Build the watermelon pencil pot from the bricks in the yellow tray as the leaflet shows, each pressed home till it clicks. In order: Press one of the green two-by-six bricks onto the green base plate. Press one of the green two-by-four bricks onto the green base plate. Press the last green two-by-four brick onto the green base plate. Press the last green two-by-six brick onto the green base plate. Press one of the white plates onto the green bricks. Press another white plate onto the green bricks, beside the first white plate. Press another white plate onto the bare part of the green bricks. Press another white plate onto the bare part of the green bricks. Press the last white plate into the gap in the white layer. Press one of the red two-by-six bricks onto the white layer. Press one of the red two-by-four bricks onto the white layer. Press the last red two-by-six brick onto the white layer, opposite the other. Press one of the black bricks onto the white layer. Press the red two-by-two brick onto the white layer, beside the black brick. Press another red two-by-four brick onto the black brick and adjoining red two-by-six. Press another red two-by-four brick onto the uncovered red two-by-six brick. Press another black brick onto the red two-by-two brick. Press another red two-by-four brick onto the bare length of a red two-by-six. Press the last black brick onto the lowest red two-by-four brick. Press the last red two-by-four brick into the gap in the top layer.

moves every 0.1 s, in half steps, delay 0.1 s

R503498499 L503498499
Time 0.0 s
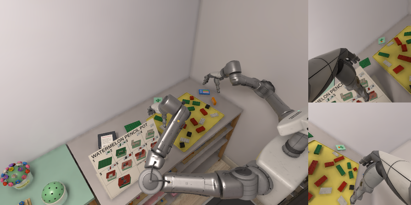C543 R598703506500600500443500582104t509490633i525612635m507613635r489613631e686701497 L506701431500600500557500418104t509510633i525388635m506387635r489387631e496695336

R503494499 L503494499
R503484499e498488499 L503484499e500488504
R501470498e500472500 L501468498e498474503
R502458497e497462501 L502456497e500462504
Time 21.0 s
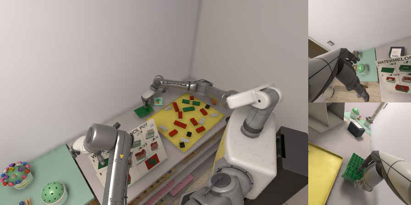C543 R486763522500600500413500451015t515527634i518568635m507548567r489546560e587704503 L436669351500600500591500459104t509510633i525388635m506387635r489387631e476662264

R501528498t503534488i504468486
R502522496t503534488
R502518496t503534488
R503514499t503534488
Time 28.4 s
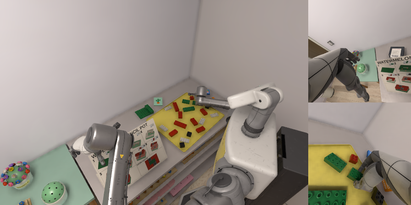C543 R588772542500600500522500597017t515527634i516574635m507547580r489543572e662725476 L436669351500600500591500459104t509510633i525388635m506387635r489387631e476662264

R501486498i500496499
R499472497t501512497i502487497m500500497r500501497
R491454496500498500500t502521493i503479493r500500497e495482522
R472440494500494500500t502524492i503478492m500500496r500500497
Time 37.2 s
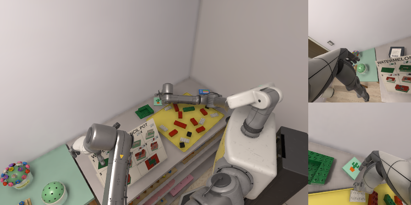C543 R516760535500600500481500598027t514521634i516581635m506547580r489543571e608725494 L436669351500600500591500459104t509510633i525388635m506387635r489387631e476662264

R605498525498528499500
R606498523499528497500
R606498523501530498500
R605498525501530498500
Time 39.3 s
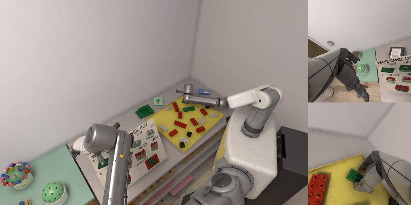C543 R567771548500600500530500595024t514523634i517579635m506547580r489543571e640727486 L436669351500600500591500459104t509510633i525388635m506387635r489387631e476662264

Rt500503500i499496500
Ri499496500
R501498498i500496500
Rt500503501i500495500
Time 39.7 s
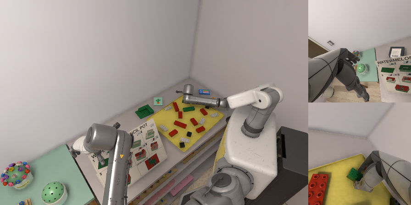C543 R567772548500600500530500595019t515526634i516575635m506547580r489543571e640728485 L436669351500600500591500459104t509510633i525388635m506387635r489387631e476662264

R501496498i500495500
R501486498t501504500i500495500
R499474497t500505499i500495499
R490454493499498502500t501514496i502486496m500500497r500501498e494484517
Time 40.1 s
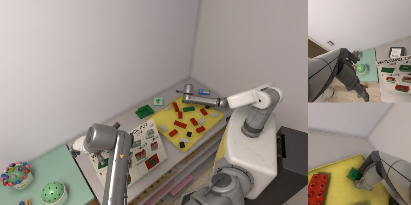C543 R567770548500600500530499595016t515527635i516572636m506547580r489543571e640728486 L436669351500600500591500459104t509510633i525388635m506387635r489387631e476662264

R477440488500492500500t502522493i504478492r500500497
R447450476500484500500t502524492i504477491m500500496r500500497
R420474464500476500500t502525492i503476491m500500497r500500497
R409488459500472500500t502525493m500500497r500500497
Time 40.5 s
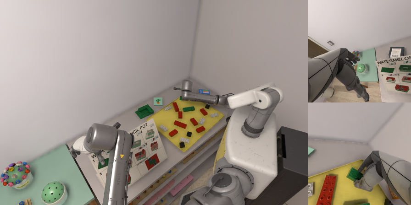C543 R558760544500600500521500598014t515529634i517570635m507547576r489543568e637725489 L436669351500600500591500459104t509510633i525388635m506387635r489387631e476662264

R407494458500472500500t502525492i504477492m500500497r500500497
R407496458499472502500t502525492m500500497r500501497
R409496459499470502500t502525492m500500497r500501497e440500511
R409496459499470502500t502525492m500500497r500501497e439496510
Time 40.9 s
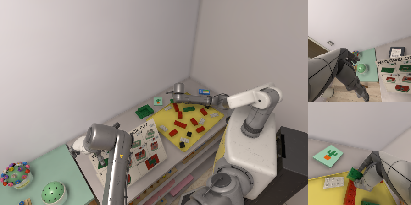C543 R537759535500600500500500600014t515529634i518570635m507547572r489544564e625727491 L436669351500600500591500459104t509510633i525388635m506387635r489387631e476662264

R408496461499472502500t502525492m500500497
R406496460499472502500t502525492m500501497r500501498
R407496458500470500500t502525492r500502499
R407496458499470502500t502525492m500501499
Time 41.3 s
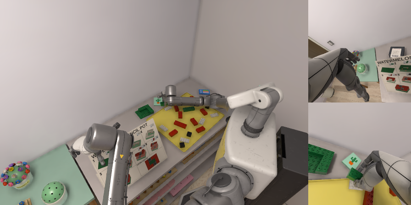C543 R516759526501600500478500598014t515529634i518570635m507547569r489545561e611726493 L436669351500600500591500459104t509510633i525388635m506387635r489387631e476662264

R409498459499472502500t502525492m500501499
R409498459499472502500t502525492e431492498
R409498459499472502500t503525492
R418506463499474502500t503525492
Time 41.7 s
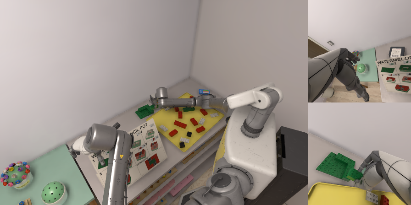C543 R496759517501600500457500590015t515529634i518570635m507549567r489547560e596725492 L436669351500600500591500459104t509510633i525388635m506387635r489387631e476662264

R432516470499478502500t503525492
R460522482501486503500t503525492
R484522493501494503500t503525492
R499514497t503525492
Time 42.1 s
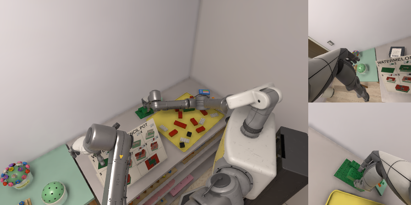C543 R483762512501600500445500584015t515529634i518570635m507549567r489547560e585725489 L435669351500600500591500459104t509510633i525388635m506387635r489387631e476662264

Rt503525492
Rt503525492
Rt503525492
hold
hold
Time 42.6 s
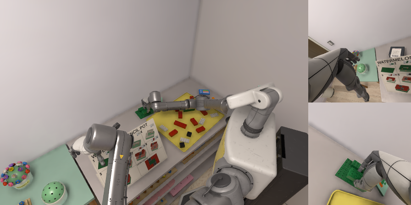C543 R482764512500600500445500583015t515529634i518570635m507549567r489547560e585726489 L436669351500600500591500459104t509510633i525388635m506387635r489387631e476662264

hold
hold
hold
R502498501
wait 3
R500502496498504499500
R498506495499508497500
R498508495
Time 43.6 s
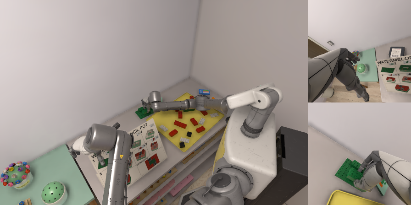C543 R482764512500600500446500584015t515529634i518570635m507549567r489547560e585726488 L436669351500600500591500459104t509510633i525388635m506387635r489387631e476662264

R499508497500502500500
R504512500
R506518501
R505518502
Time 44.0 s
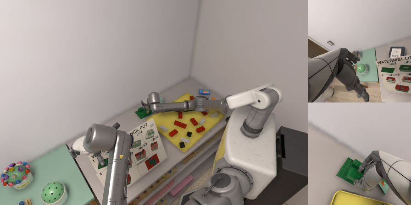C543 R482767511501600500448501586015t515529634i518570635m507549567r489547560e584727487 L436669351500600500591500459104t509510633i525388635m506387635r489387631e476662264

R504514502
R504510500
R503506499
hold
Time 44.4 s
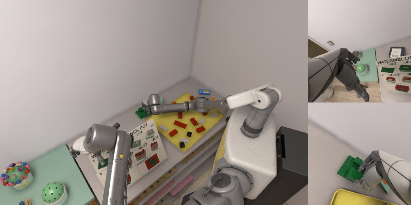C543 R483770512501600500448501586015t515529634i518570635m507549567r489547560e585728486 L436669351500600500591500459104t509510633i525388635m506387635r489387631e476662264

hold
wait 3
R502506501t506530490i503472490
R502512501t506531489i503471489
R503516499
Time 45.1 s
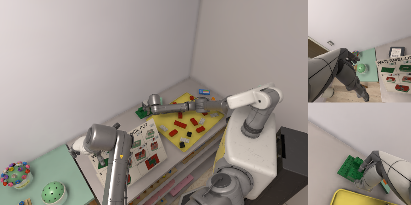C543 R482770512501600500448501585014t515529634i516570635m507549567r489547560e585728486 L436669351500600500591500459104t509510633i525388635m506387635r489387631e476662264

R504522500i505472489
R504526502
R504528502t503531489i505471488
R504526500t503531489
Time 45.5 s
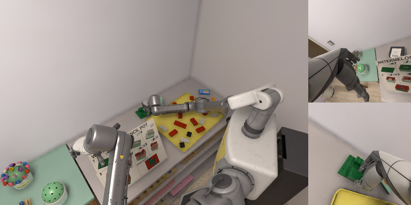C543 R482772512501600500448500585014t515528634i517570635m507549567r489547560e585729486 L436669350500600500591500459104t509510633i525388635m506387635r489387631e476662264

R503526499t503531489
Rt503531489i493473488
Rt503531489i491474489
Rt503531489
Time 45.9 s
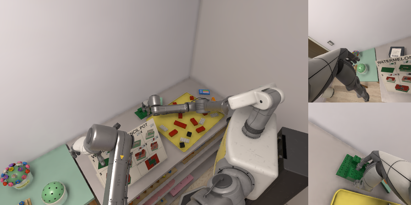C543 R482772512500600500449500586014t515528634i524569635m507549567r489547560e584729485 L436669350500600500591500459104t509510633i525388635m506387635r489387631e476662265

Rt503531489i500472488
Rt504532489i505472489
Rt503532489
R504520500t502524493i499477492
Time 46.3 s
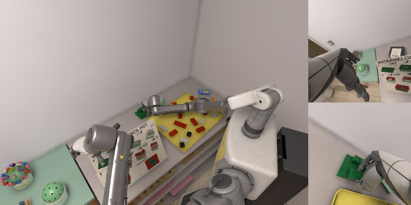C543 R482772512500600500448500585015t515528634i518569634m507549567r489547560e584729485 L436669350500600500591500459104t509510633i525388635m506387635r489387631e476662264

R506508501t501509498i504491498e500496504
R506498501t500501500i505500500
R506498501t500499500i503500500
Ri502501500
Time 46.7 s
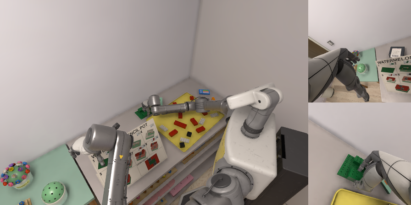C543 R482772512501600500448501585017t515526634i520569635m507549567r489547560e585728486 L435669351500600500591500459104t509510633i525388635m506387635r489387631e476662264

hold
R503496499t500498500i502504501
R503486499t499495500i500508501m500499504r500499503
R504470500i499511501m500498507r500499506
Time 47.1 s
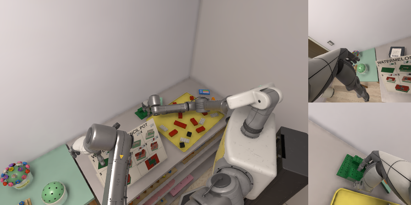C543 R483772512501600500448501586019t514525634i522572635m507549567r489547561e585728486 L436669351500600500591500459104t509510633i525388635m506387635r489387631e476662264

R523454504500502500500t500498500i496507500m500498508r500499506
R545446507500506500500t500499500i496503500m500500507r500499506
R575460509500508500500t500499500i497501500m500501505r500498504
R599480514500510500500m500501504r500498504
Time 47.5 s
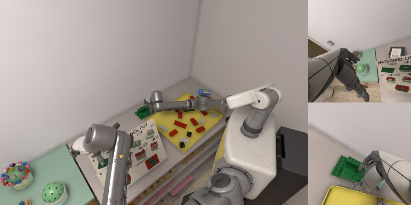C543 R489762513501600500451500587026t514521634i518581635m507547577r489545568e589727489 L436669351500600500591500459104t509510633i525388635m506387635r489387631e476662264

R611492517500512500500i499500500m500500502e592500515
R611498517500514500500e594496511
R611498517498514499500
R610498514498512499500
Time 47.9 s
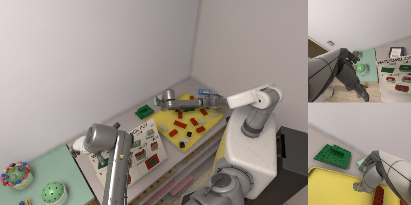C543 R513760516500600500459500591027t514521634i516581635m507547580r489543571e609727492 L436669351500600500591500459104t509510633i525388635m506387635r489387631e476662264

R610498514501512498500
R612498515501514498500
R611498517501514498500e595480492
R611498517500512500500
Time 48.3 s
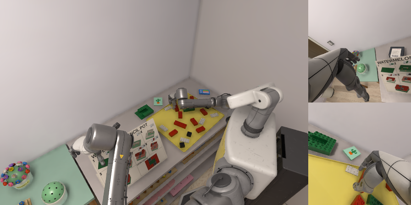C543 R536760520500600500468500595027t514521634i516581635m507547580r489543571e630725491 L436669351500600500591500459104t509510633i525388635m506387635r489387631e476662264

R610498514498512499500
R608500513499514497500
R599508514501512498500
R585516512500510500500e570480472
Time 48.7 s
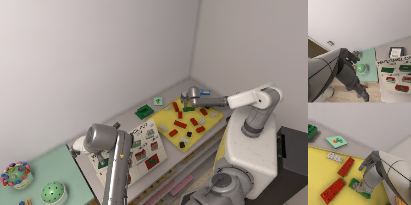C543 R560760523500600500477500597027t514521634i516581635m507547580r489543571e652720487 L436669351500600500591500459104t509510633i525388635m506387635r489387631e476662264

R556522507
R527522503501504498500
R509514500
hold
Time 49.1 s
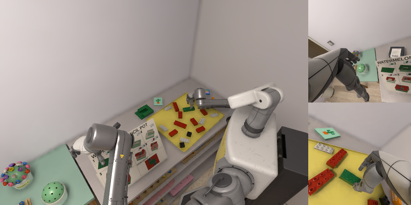C543 R570765525500600500481500598027t514521634i516581635m507547580r489543571e663718482 L436669351500600500591500459104t509510633i525388635m506387635r489387631e476662264

hold
hold
hold
hold
hold
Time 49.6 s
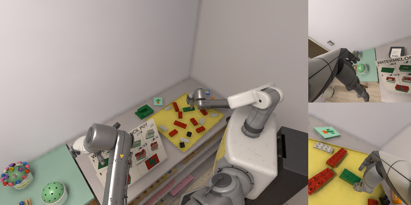C543 R570765525500600500481500598027t514521634i516581635m507547580r489543571e663718481 L436669351500600500591500459104t509510633i525388635m506387635r489387631e476662264

hold
hold
R501498498
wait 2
R499506497
R499514497500498500500
R499520497
R499524497502498501500t500501500i500498500
